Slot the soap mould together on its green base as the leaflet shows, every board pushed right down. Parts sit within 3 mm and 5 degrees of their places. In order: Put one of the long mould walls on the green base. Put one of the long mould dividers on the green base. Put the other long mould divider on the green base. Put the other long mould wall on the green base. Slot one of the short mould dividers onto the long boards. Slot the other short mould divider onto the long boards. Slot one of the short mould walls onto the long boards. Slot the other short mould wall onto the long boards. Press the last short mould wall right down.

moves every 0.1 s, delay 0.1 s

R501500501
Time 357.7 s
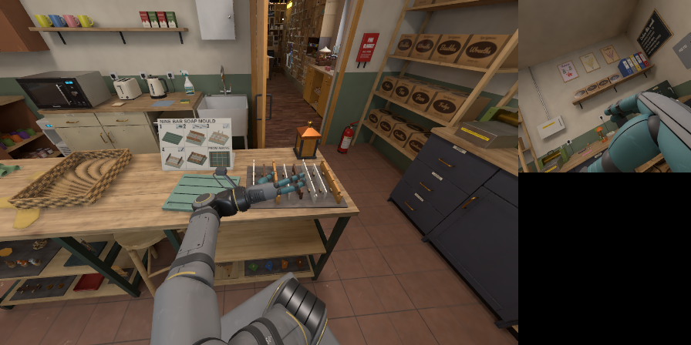C539 R518574338569504572567460437081t513490603i518589604m503590605e485568246 E470539

E510500
E535500
E568500
E596500
E609500
E600500
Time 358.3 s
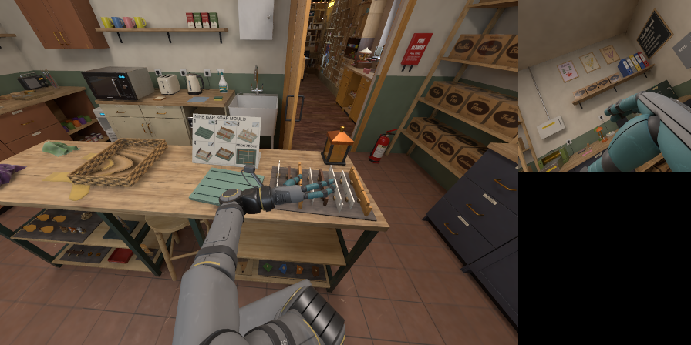C539 R536573334580504560557461428081t513490603i518589604m503590605e489567248 E487539

E573500
hold
R501500501
hold
hold
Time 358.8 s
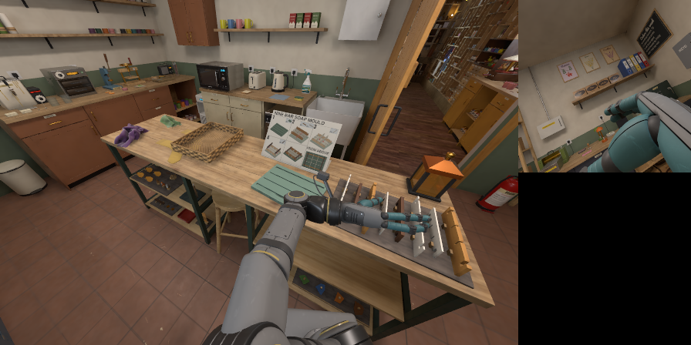C539 R575575313597504523523461411081t513490603i518589604m503590605e497568253 E504539

hold
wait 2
B501500495
B503501484
B506502468
B509503453
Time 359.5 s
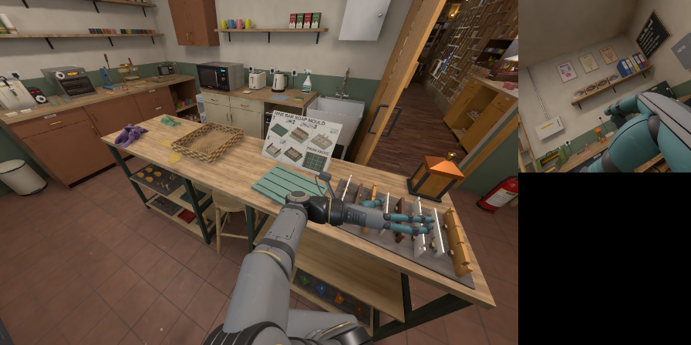C539 R577574312598504520520461410081t513490603i518589604m503590605e498568256 E505539

B512503440
B514503432
B514504428
B514504429
B513503434
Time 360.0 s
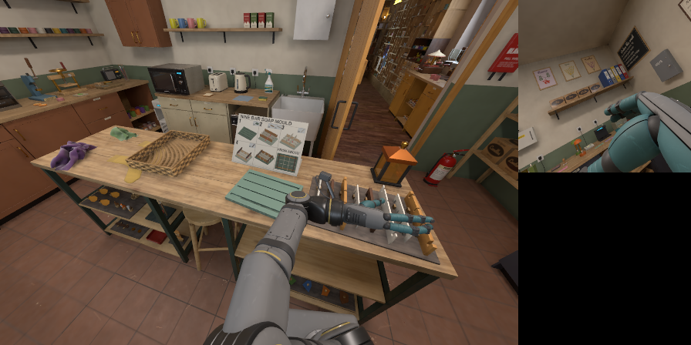C539 R578577308599504517517460410081t513490603i518589604m503590605e497570255 E505539

B511503443
B509502455
B506502471
B502501487
hold
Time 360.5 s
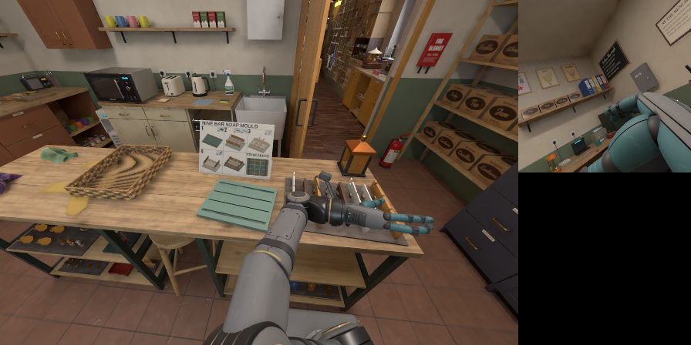C539 R577574310598504520520460410081t513490603i518589604m503590605e497568252 E505539

hold
hold
hold
R502499502
R504496505501497500500
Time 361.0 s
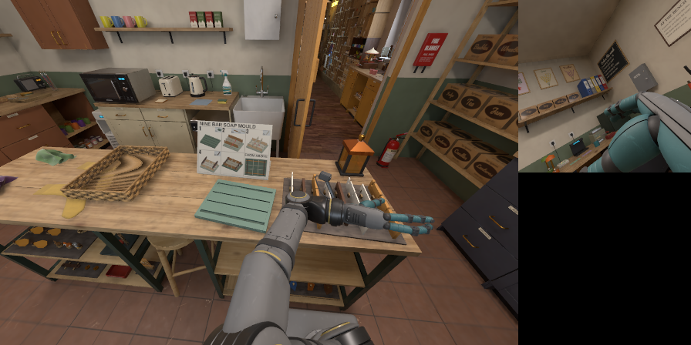C539 R576574310598504521521461411081t513490603i518589604m503590605e497568251 E505539

R508490513503492500500e507494498
R513483522506487499500e514488497
R519475533508481499500e521483498
R525468542510476499500e527480498
R531462549511471499500e533477498
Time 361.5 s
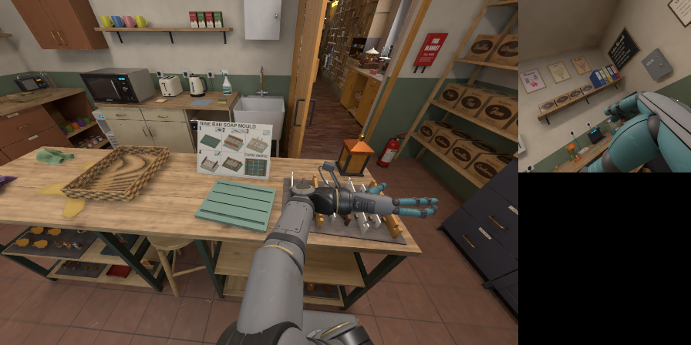C539 R582566321591500541539468414081t513490603i518589604m503590605e504563251 E505539

R537458555512467499500e540476500
R543459560512465500500e547476503
R549464563510464501500e553478508
R555475565507463502500e557481513
R559492566502463503500e560486518
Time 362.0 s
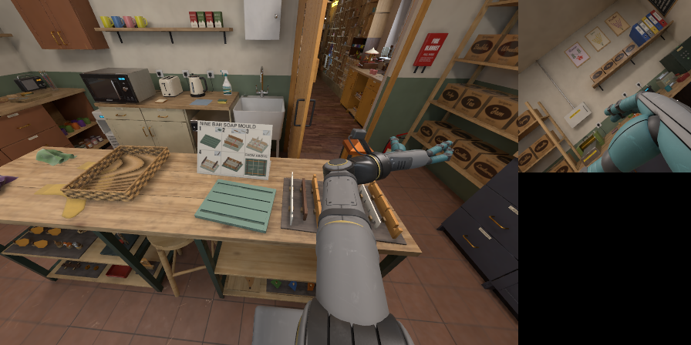C539 R600549348560491580578482440081t513490603i518589604m503590605e525552254 E505539

R561514566495464505500e561492524
R555536565488465507500
R541551563483466509500
R523559559479468510500e544507532
R510564552476471512500e536510532
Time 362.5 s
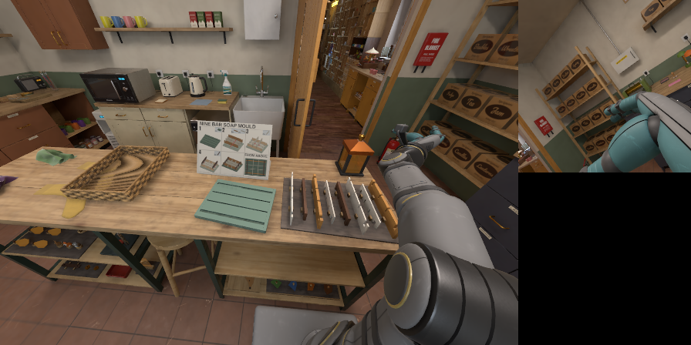C539 R619563377512510599599487489081t513490603i518589604m503590605e550552266 E505539

R503568543473477513500e529512532
R505573530470484513500e525514531
R510574517468492511500e522516530
R518573504466499508500e518517529
R526566493467506504500e515517527
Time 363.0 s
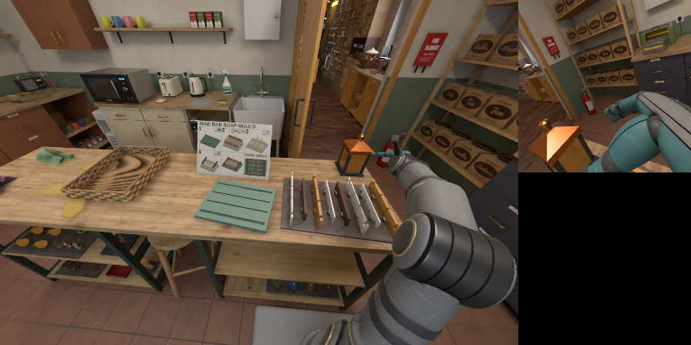C539 R621596389485551585599507513081t513490603i518589604m503590605e561558280 E505539

R529557486469510500500e512516525
R531546482473513497500e509515523
R530535482477513495500e507514520
R526525483482512494500e505513517
R522517486486511494500e503510513
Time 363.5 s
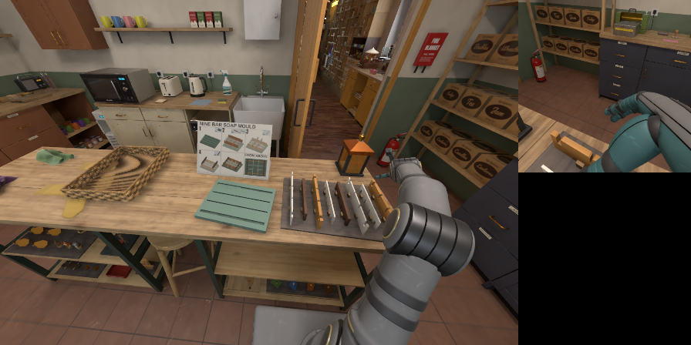C539 R634617381499580559600506493081t513490603i518589604m503590605e565564289 E505539

R516510489490508495500e502507510
R510505493494505497500e501504506
Re500502503
R501501500499501499500
hold
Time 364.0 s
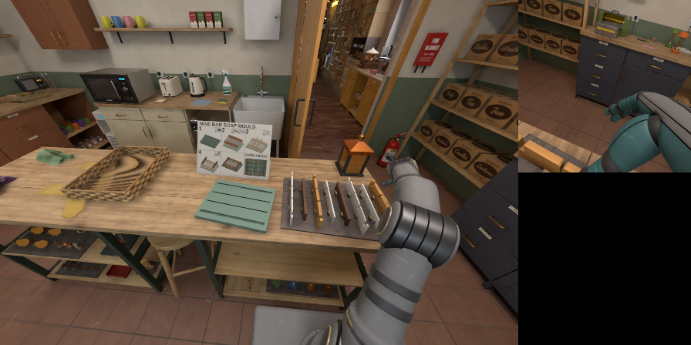C539 R639620378507585551599500485081t513490603i518589604m503590605e565567292 E505539

R500500500
hold
R500500500t500503501i500497501m500497500
R500505500t500509501i500491501m500491500
R500510500t500512501i500489501m500488500
R499513500t500512500i500488500m500488500
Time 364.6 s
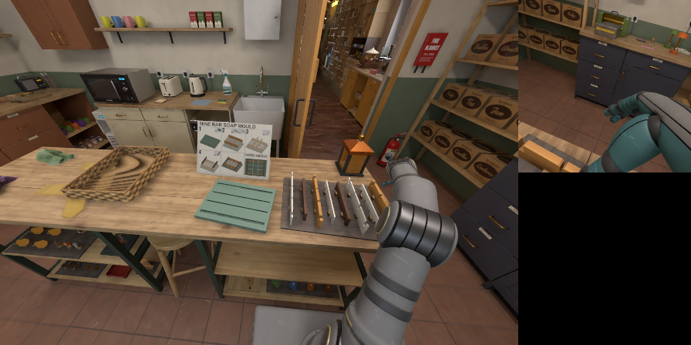C539 R639621378508585551599500485076t513495605i518583606m503584605e565567292 E505539

R499514501t500511500i500489500m500488500
R499514501t500511500i500489500m500488500
R500514501t500513500i500488500m500488500
R500514501t500512500i500489500m500488500
R500514501t500501500i500499500m500499500
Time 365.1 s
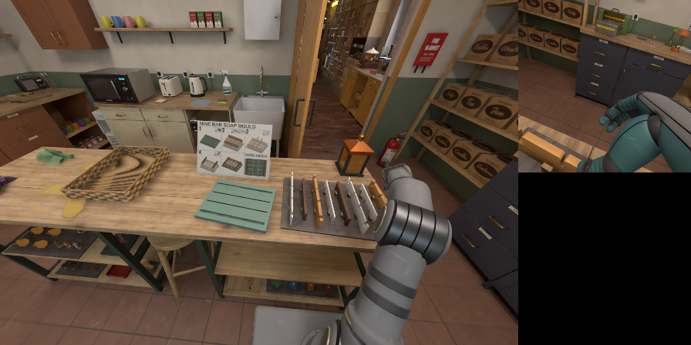C539 R639627378508585551599500485041t513512605i518565606m504566605e565568294 E505539

R499514501501500500500t500505499i500497499m500498499
R499514501t500501500i500496500m500497500
R500515500t500504500i500495500
R500515500t500501500i500499500m500498500
R500514500t500505499i500498499m500499499
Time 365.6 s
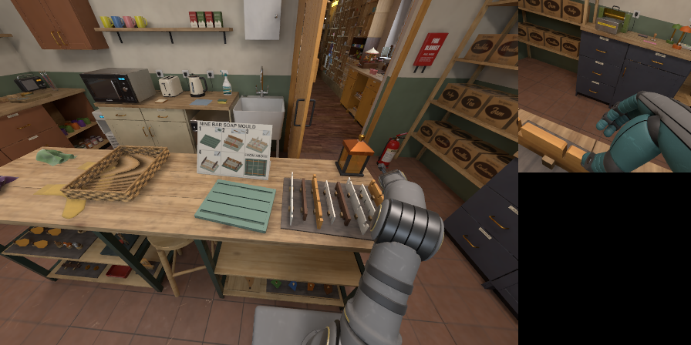C539 R639634378508585552599500485029t513518604i518559605m504560605e565570296 E505539

R500514501t500502500i500499500m500499500
R500515501t500502500i500497500
R500518501t500505499i500496499m500498500
R500520500t500499500i500501500m500501500
R500522500t500499500m500499500
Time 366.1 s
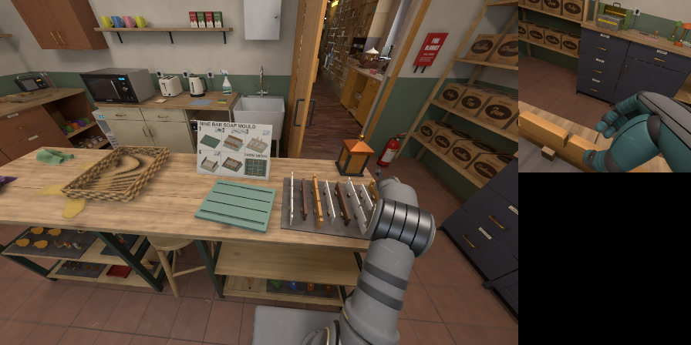C539 R639641379508585552599500485023t513522604i518556605m504559605e565572299 E505539

R499522500i500503501
R500519500m500499500
R500512500
hold
R500501500
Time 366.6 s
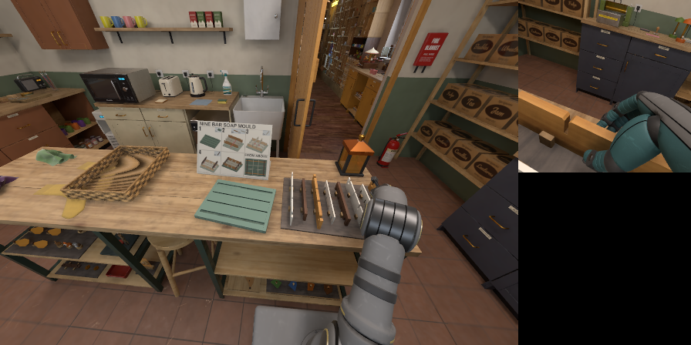C539 R638649379508585552599500485026t513520604i518559605m504558605e564575302 E505539

hold
hold
Rt500504501i500497501m500497501
Rt500506500i501494499m500494498
Rt501509499i501494499
Rt501510498i501494499m500494498
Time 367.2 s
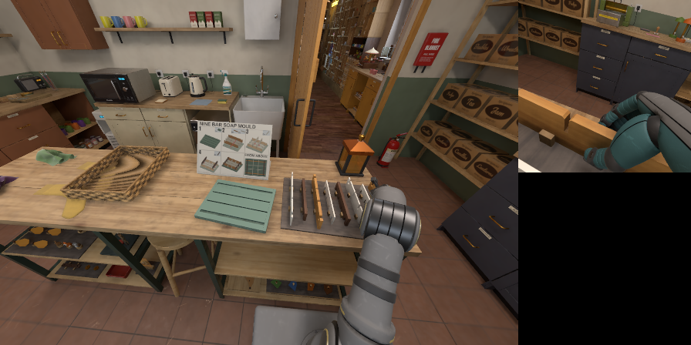C539 R638649379508585552599500485016t513525604i518554605m504554604e564575302 E505539

Rt501510497i500494498m500494497
Rt501509497i500494498
Rt501510497i499494498m500495497
Rt500510497i499494498m500495497
hold
Rt500510496
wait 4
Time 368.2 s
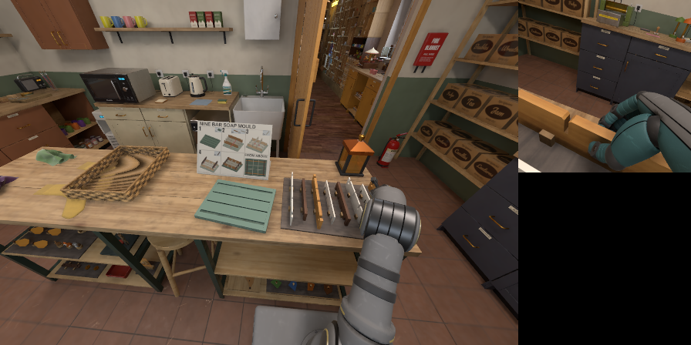C539 R638649379508585552599500485008t513531603i518551604m503551602e564575302 E505539

hold
R501499500
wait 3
R499492500e503496494
R500484500
R500471499
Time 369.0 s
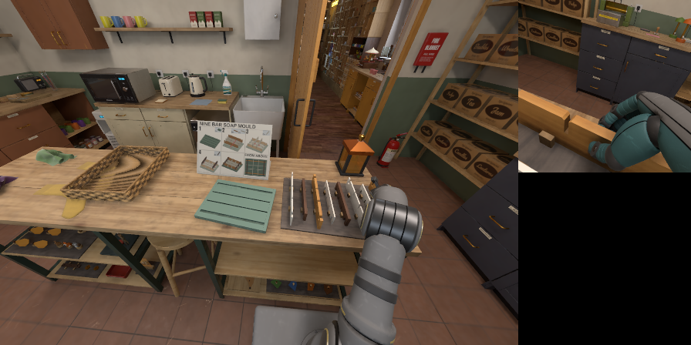C539 R638647379508585552599500485008t513531603i518551604m503551602e565574300 E505539

R500462499
R500457500
R500457500
R500465500
R500474500
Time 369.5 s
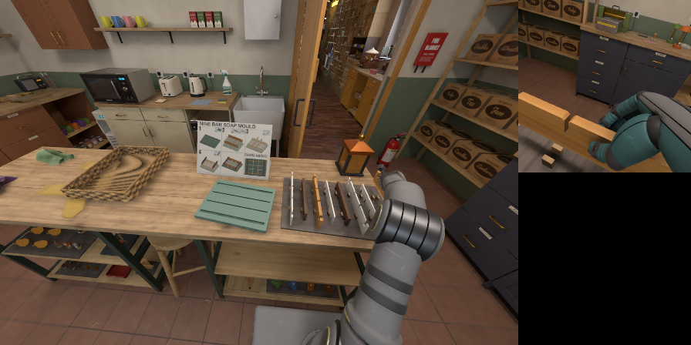C539 R639630379508585552599500485008t513531603i518551604m503551602e565568295 E505539

R500486500
hold
hold
hold
R491500501500498500500
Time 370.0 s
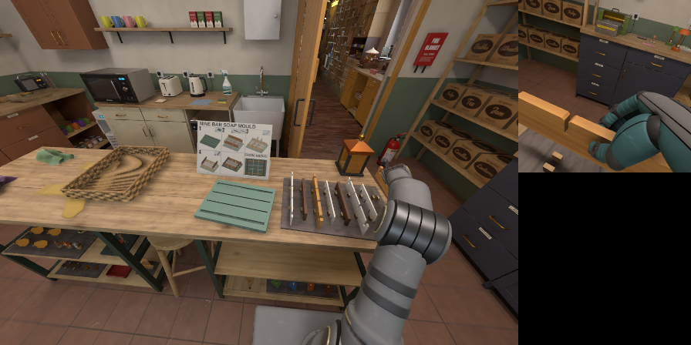C539 R639627379508585552599500485008t513531603i518551604m503551602e565568294 E505539

R481499502500495500500
R466499504500491501500
R454499506500487501500
R444499508500485501500
R439499509500483500500
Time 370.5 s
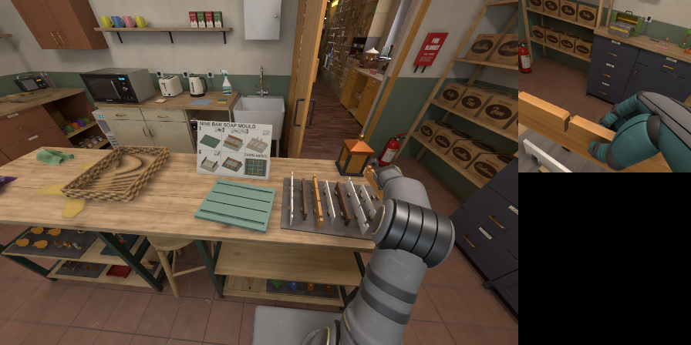C539 R623627381500585553600501499008t513530603i518551604m503551602e560563290 E505539

R437499510500483501500
R436499510500482501500
R436499510500482501500
R436499510501482501500
R437500511501482501500
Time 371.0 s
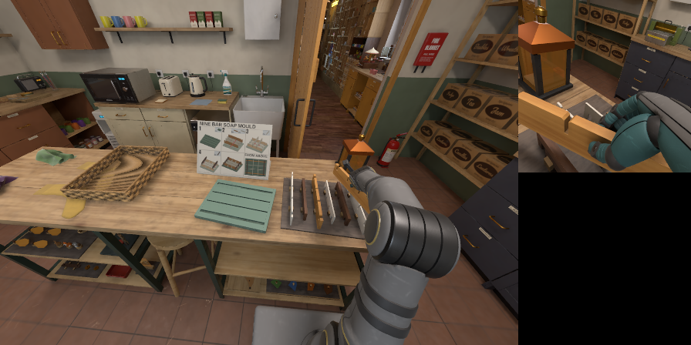C539 R595626385485585551597501526008t513530603i518551604m503551602e552557284 E505539

R437500511500483501500
R437500512500483501500e495497495
R437499513500483501500
R438499512500482501500
R437499513500482501500
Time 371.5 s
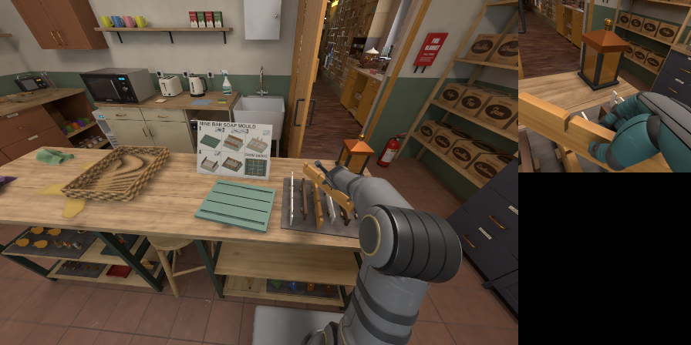C539 R566626390472584546587502550008t513530603i518551604m503551602e549556282 E505539

R437499513501482501500
R437500514501482501500
R438500515501483501500
R438499516500483501500
R438499516500483501500
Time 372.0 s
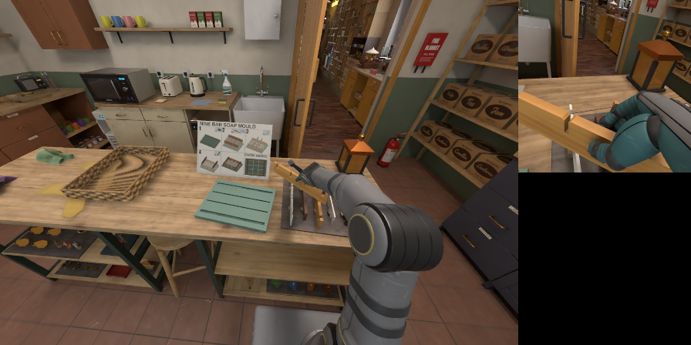C539 R538626396460584537570502571008t513530603i518551604m503551602e546558286 E505539

R438499517500482501500
R438499518501482501500
R438499519501483501500
R439499519501483501500e498521528
R438499519501483501500e497525530
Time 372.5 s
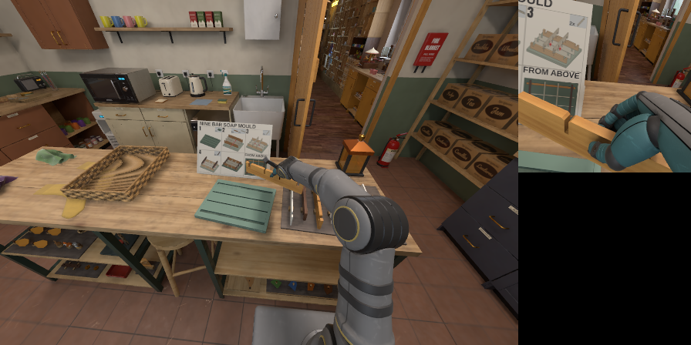C539 R509626403451583525549502587008t513530603i518551604m503551602e545564296 E505539

R439500519501483501500
R440503518501483501500
R447514516501485501500
R457523514501488501500
R473527509501492501500
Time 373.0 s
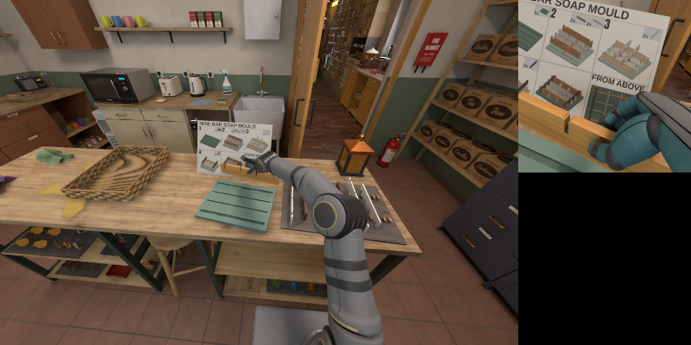C539 R484630411445583513526502596008t513530603i518551604m503551602e540579310 E505539

R486524505
R496515501
R500507500500500500500
hold
hold
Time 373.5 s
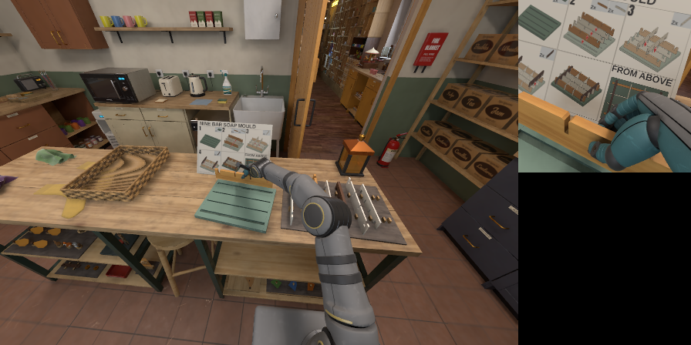C539 R480637412445583511523502597008t513530603i518551604m503551602e539583312 E505539

hold
hold
hold
R502498500
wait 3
R502505499500500499500
R503511498499499497500
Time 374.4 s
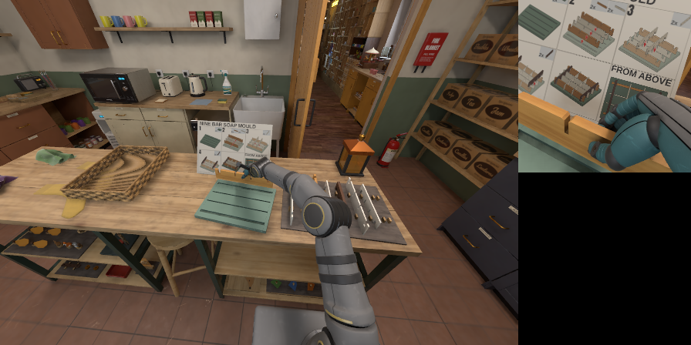C539 R481637412445583511523502597008t513530603i518551604m503551602e539583312 E505539

R503516497499499496500
R502516497499499496500
R501513498
R501509499
R500506500
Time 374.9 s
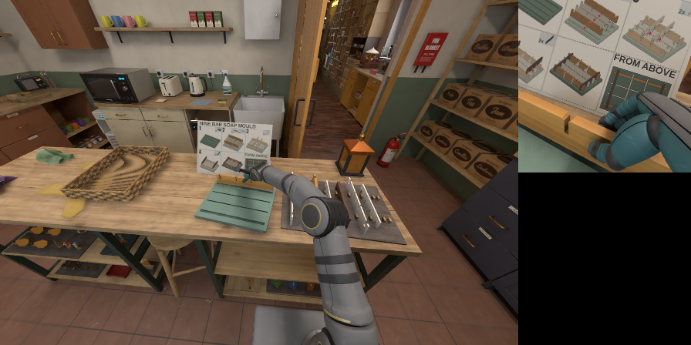C539 R481643411449585510522502598008t513530603i518551604m503551602e537584313 E505539

R499505501
R498504501500500501500
R498503501
R499503500500500502500
R501504499501500502500
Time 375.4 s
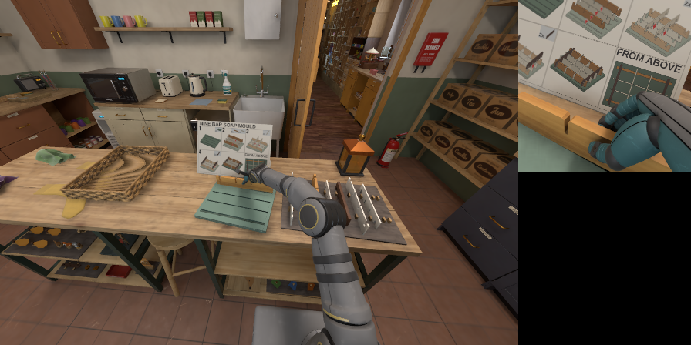C539 R480646411448585510522502598007t513531603i518551604m503551602e537586314 E505539

R502506499501500503500
R503505499501500503500
hold
R502501500
hold
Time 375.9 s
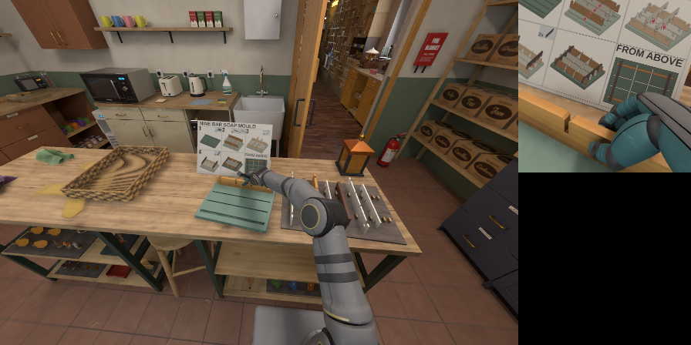C539 R481648411445583511522502598007t513530603i518551604m503551602e538586314 E505539

R501500500
hold
Rt500507497i500496498m500497498
Rt500503499i500499499m500499499
R501499500t500499500i500501500m500501500
Rt500499500i500501500m500501500
R501498500t500498500i500502500m500502500
Rt500498500i500503500m500503500
R501496500t500497500
R501489500t500497500m500501500
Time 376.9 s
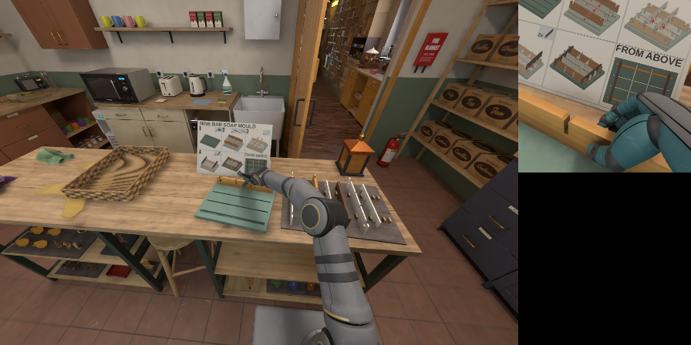C539 R481648411445583510522502598014t513527603i518554604m503554602e538586314 E505539

R501479500t500495501i500503501m500502502
R505464499500501500500t500495501m500503502
R511454497500504500500i499503501m500503503
R528457493500509500500t500497501e512470481
R545469488500515500500m500502501e513465475
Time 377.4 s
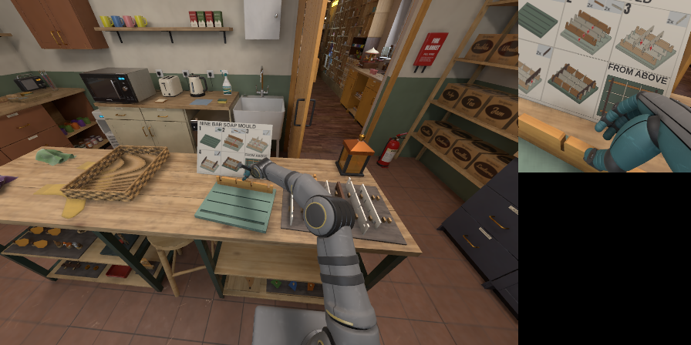C539 R485633410446583513526502596024t513521604i518558605m503558605e540579310 E505539

R558484485499519499500i500501500
R564493484499521499500
R566498485499522499500
R566500485499522499500
R566500485499522499500
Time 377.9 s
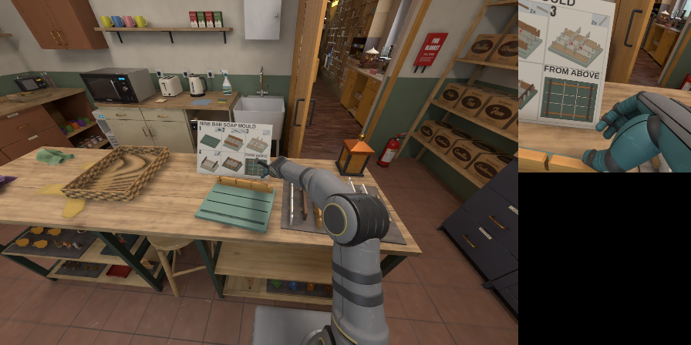C539 R512629404453583528555502584026t513520605i518558605m503559605e543565297 E505539

R566500484499522499500
R566500484499522499500
R565500485499522499500
R565500485499522499500
R565500485499522499500
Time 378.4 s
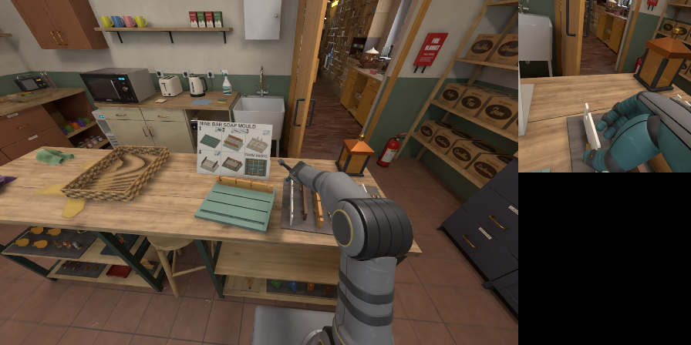C539 R541629398465584541579503561026t513520605i518559605m503559605e543559289 E505539

R565500485499523499500e506496494
R564501485498522499500
R564500486499522499500
R564500485499522499500
R565500485499522498500
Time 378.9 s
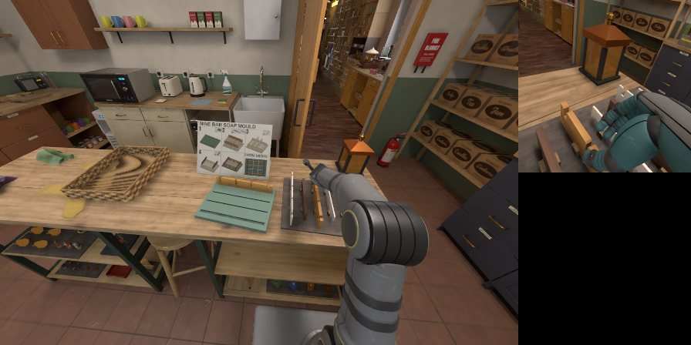C539 R570629392482585549595502531026t513520605i518559605m503559605e545558287 E505539

R565500485499522499500
R565501486499522499500
R564502486499522499500
R560506487499521499500
R555510488499519499500
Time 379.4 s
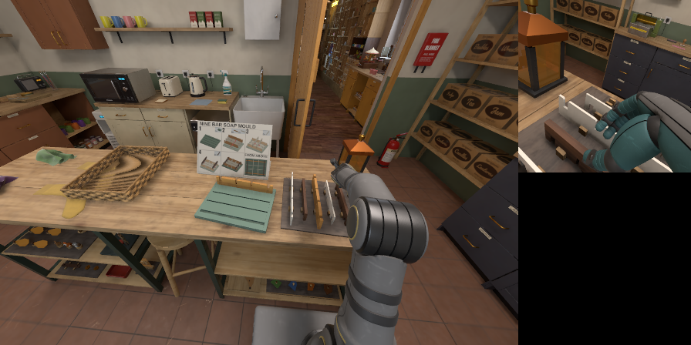C539 R599630386500586551600501498026t513520605i518559605m503559605e549561291 E505539

R540514492500514499500
R525515495500509499500
R511511498
hold
hold
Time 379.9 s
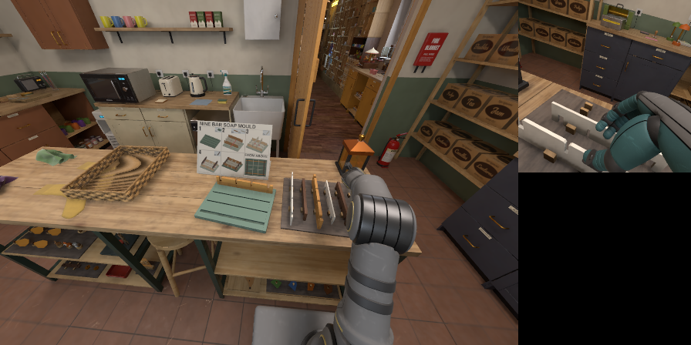C539 R610635383507586550599501485026t513520605i518559605m503559605e552565295 E505539

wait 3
R500501500
hold
hold
R500500500
hold
hold
R500509500
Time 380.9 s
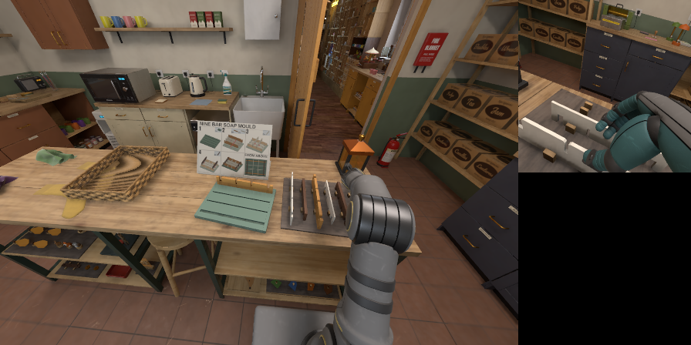C539 R610636383507586550599500485026t513520605i518559605m503559605e551565296 E505539

R500518500
R500526500
R500526500e502509509
R500525500
R500521500
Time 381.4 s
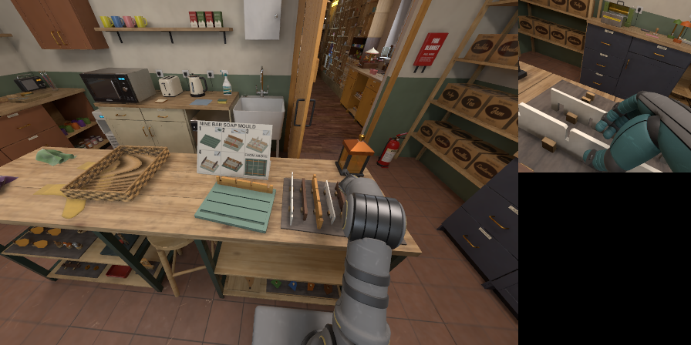C539 R610645383507586550599500485026t513520605i518559605m503559605e552568299 E505539

R500514500
hold
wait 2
Rt500504500i500498500m500498500
Rt500507499i501495499m500495498
Rt500508498
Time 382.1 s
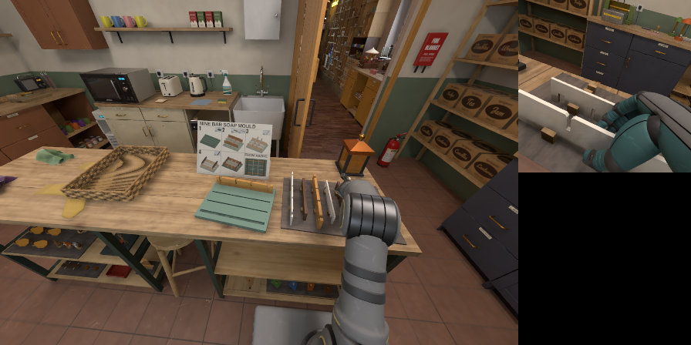C539 R610649383507586550599500485023t513522605i518558605m503558605e551569301 E505539

Rt501508498i501495499m500495498
Rt501508498i500495499m500496498
Ri500495499m501496498
Rt501506499i500495499m501496498
Rt501505499i500495498m500496498
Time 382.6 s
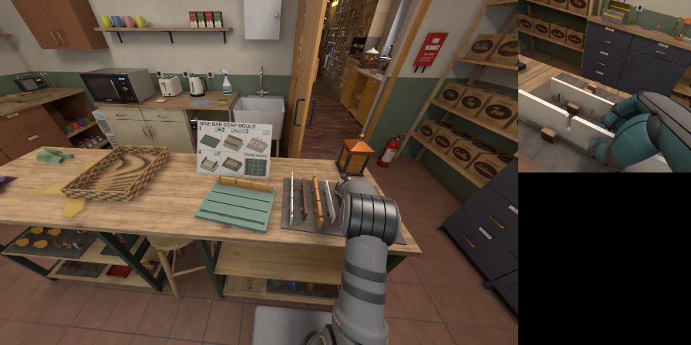C539 R610649383507586550599500485005t514533602i519550604m503551602e551569301 E505539

Rt501505499i499496498m500496498
Rt500506498i499496498m500496498
Rm500496498
hold
hold
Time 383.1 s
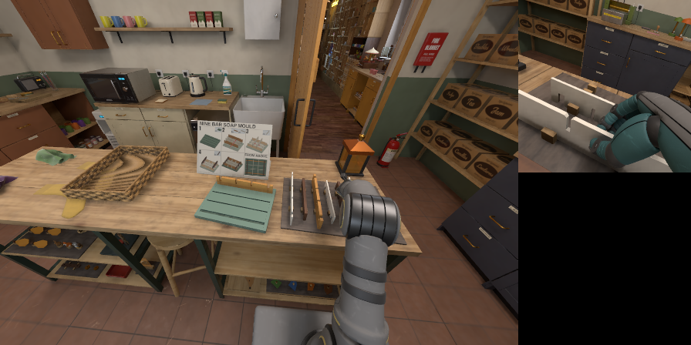C539 R610649383507586550599500485001t514534602i518548603m503548600e551569301 E505539

R500493500
R500485500i500497499
R500472500
R501462500
R501456500
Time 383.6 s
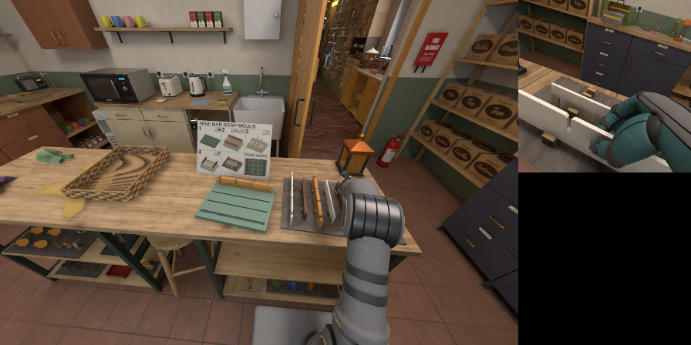C539 R610643383507586550599500485001t514534602i518548603m503548600e552566297 E505539

R501457500
R500465499
R500475500
R500486500
hold
